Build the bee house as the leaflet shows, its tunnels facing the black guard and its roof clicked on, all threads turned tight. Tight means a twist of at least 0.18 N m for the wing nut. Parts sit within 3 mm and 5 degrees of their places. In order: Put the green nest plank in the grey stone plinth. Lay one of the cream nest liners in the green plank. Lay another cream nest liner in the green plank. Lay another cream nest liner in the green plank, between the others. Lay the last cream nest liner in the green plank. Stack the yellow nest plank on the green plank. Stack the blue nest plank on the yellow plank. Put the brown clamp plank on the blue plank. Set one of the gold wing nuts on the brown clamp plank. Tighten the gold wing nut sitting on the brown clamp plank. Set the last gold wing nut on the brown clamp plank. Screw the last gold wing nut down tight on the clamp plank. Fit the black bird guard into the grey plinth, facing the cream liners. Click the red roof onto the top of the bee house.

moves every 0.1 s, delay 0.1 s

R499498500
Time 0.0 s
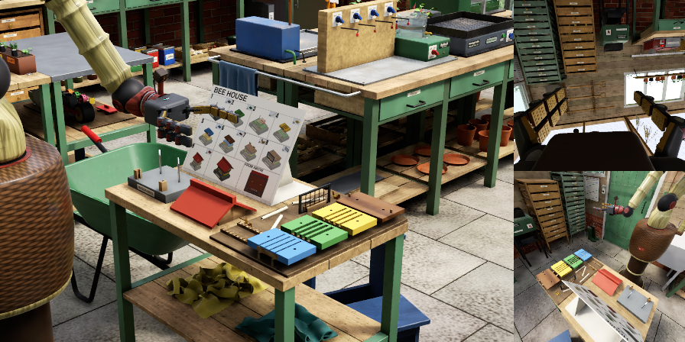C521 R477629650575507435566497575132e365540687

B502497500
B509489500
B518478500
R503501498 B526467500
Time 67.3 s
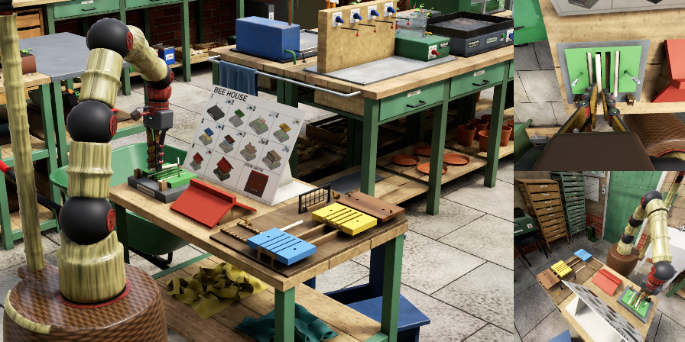C521 R422714818493600494568500427009e409599729

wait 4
R500498499
hold
hold
hold
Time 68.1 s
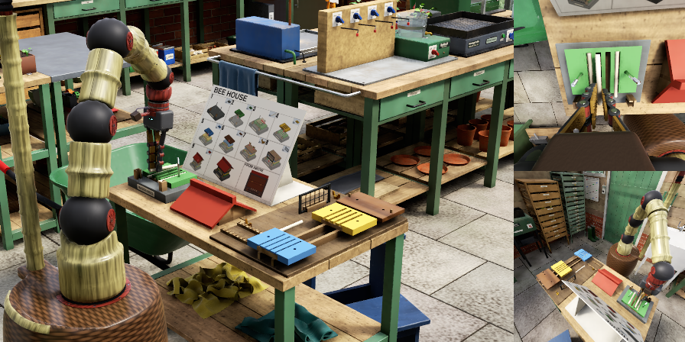C521 R422714818493600495568501427009e409599729

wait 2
R501502498
R501506498
R501507499
R501504500
R501500500
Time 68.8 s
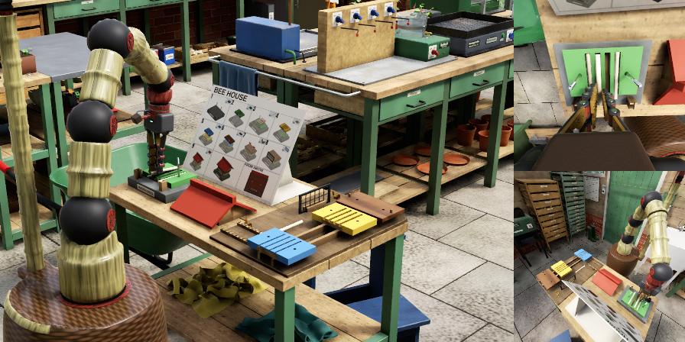C521 R423717818493600495568501427009e409600730

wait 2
R500498499
hold
R500498499500500500506
hold
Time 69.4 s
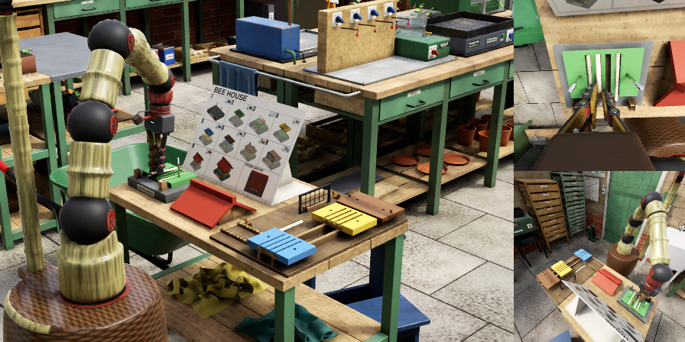C521 R423717818493600495568501427009e410600730

hold
hold
hold
hold
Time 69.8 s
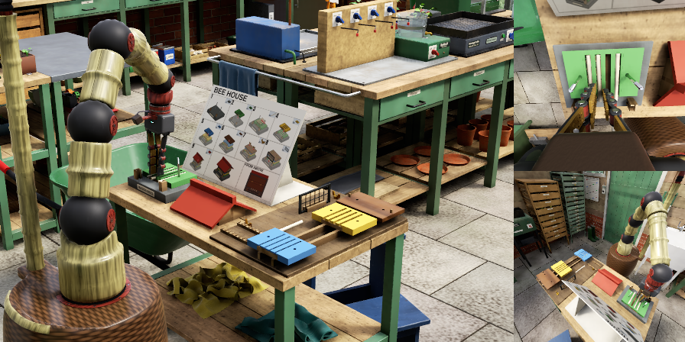C521 R423717818493600495568501427015e410600730

hold
hold
R501494497503500499505
R502489495508501498500
R505484488514501497500
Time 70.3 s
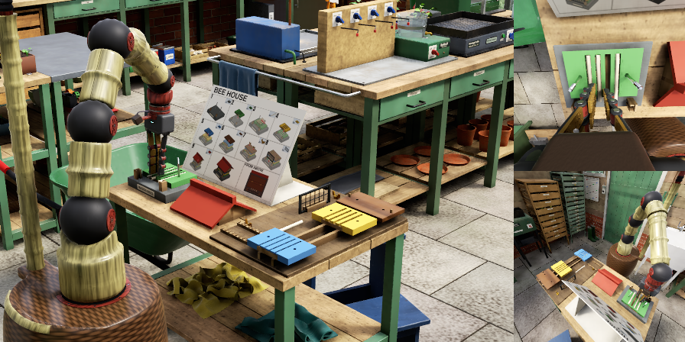C521 R423716818494600497568502427015e409599729

R508483480518501496500
R515484470520500495500
R521486463520500494500
R529487455519501492500
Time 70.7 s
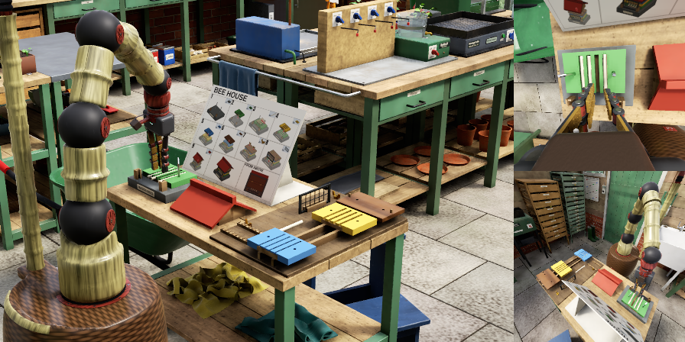C521 R428711809500598522568516429020e407591710

R534488449517502491500
R539489446513502490500
R543490447509502489500
R546493449505502489500
